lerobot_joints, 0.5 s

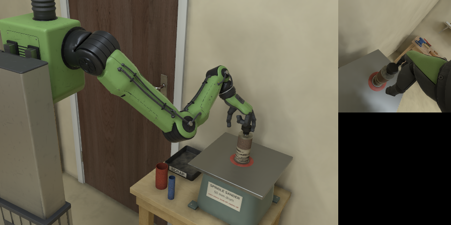R joints 22 38 91 -104 71, 496 -495 388, 0 0 -100, 13 -99 0, 49, tips 15 7 125, 14 97 124, 6 43 74, -10 40 66. Torso joints 893. Base. Camera -687 -791 1057, 79 40 -46, 47 -88 4
{"j1.pos": 21.6, "j2.pos": 37.7, "j3.pos": 91.0, "j4.pos": -103.8, "j5.pos": 70.9, "grip.pos": 51, "thumb_x.pos": 15.3, "thumb_y.pos": 6.7, "thumb_z.pos": 124.7, "index_x.pos": 14.2, "index_y.pos": 97.2, "index_z.pos": 123.9, "middle_x.pos": 6.2, "middle_y.pos": 43.5, "middle_z.pos": 74.3, "ring_x.pos": -10.2, "ring_y.pos": 40.2, "ring_z.pos": 66.1, "t1.pos": 893.2, "forward.pos": 0.0, "left.pos": 0.0, "turn_left.pos": 0.0}

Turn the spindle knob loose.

{"j1.pos": 24.3, "j2.pos": 38.1, "j3.pos": 85.5, "j4.pos": -100.1, "j5.pos": 68.9, "grip.pos": 45, "thumb_x.pos": 15.3, "thumb_y.pos": 7.3, "thumb_z.pos": 124.6, "index_x.pos": 15.7, "index_y.pos": 86.1, "index_z.pos": 125.5, "middle_x.pos": 6.0, "middle_y.pos": 43.6, "middle_z.pos": 74.8, "ring_x.pos": -10.2, "ring_y.pos": 40.2, "ring_z.pos": 66.2, "t1.pos": 893.2, "forward.pos": 0.0, "left.pos": 0.0, "turn_left.pos": 0.0}
